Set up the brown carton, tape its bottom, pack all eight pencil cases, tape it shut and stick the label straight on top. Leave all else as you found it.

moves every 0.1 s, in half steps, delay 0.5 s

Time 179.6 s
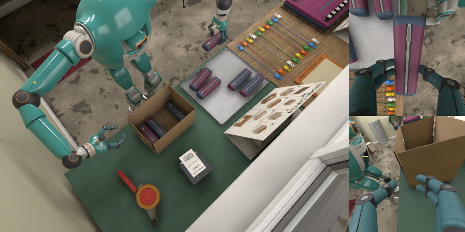C568 R429735324558550565565519426040t500471645i512528647m488528646e349685342 L554738464500600500434500575046t500532645i512469646m488469646e542670538

L430446366485520494500
L430448366485522494500
L428452367487524494500
L424460366488528497500
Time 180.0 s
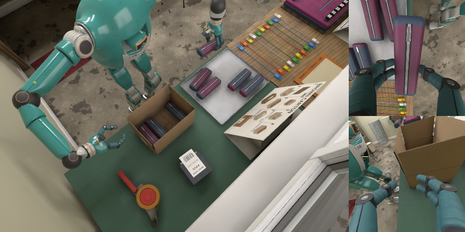C568 R429735324558550565565519427040t500471645i512528647m488528646e349685342 L544730445503600493442507581046t500532645i512469646m488469646e549680524

L422472366491534502500
L417484366497540505500
L415494366500546506500
L414498365500548506500e423486378
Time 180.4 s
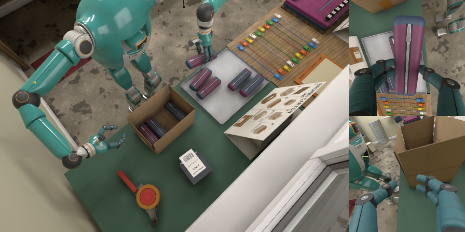C568 R429735324558550565565519427040t500471645i512528647m488528646e349685342 L529719415506598482456519588046t500532645i512469646m488469646e554683492

L415500368502548507500e408482385
L425508383503548505500e404484400
L436516398501546502500e401486414
L449538418505550495500e397492427
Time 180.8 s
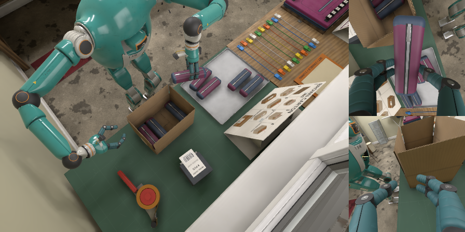C568 R429735324558550565565519427040t500471645i512528647m488528646e349685342 L512712386499597476479523595046t500532645i512469646m488469646e546682461

L463574445510562484500e400506440
L480608468512566476500e411526454
L492622481511562476500e428540468
L501628496507544481500e457554484
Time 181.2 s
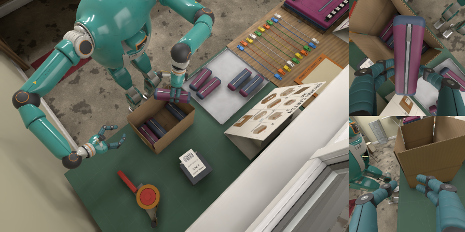C568 R429735324558550565565519427040t500471645i512528647m488528646e349685342 L495712361488598481509520598046t500532645i512469646m488469646e527679435

L513634507503522490500e496568501
L514604510501508496500
L509552506
hold
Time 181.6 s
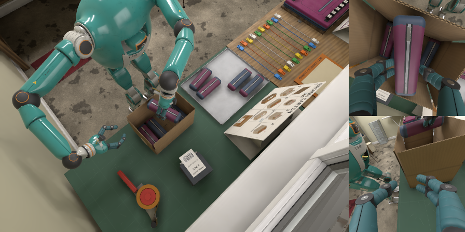C568 R429735324558549565565520427040t500471645i512528647m488528646e349685342 L484727346492600495554508584046t500532645i512469646m488469646e504680421

hold
hold
L503520503
L507540506
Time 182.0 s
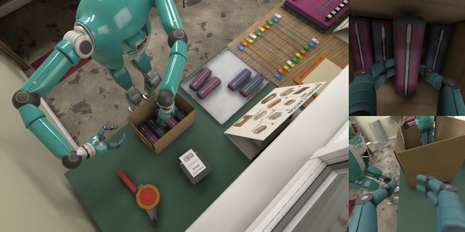C568 R429735324558550565565519427040t500471645i512528647m488528646e349685342 L486752346500600500571500570046t500532645i512469646m488469646e499692420

L507544506
L505534503t500482495i500515497m500515497
L501520502t500494499i500505499m500505499
Lt500501500i500499500m500499500
